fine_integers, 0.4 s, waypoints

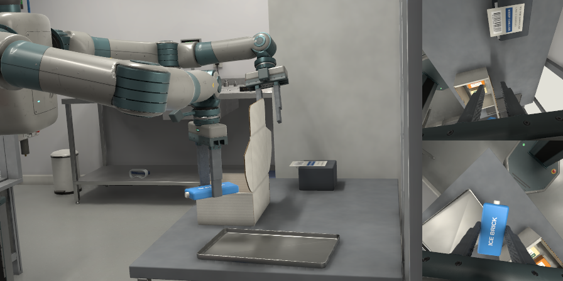R 553 -90 983, 1 0 -100, -48 87 -1, 57. L 714 344 1086, 4 -49 -87, 97 -20 16, 40. Base. Camera 687 -1629 1366, -8 98 -17, 100 7 -6
55349,-8994,98265,-7847,30377,-86,5743,71377,34400,108647,21109,16575,-3891,4003,0,0,0

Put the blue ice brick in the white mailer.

54111,1455,98019,-14252,27988,55,5147,71376,34395,108664,21113,16581,-3884,4003,3,16,-2
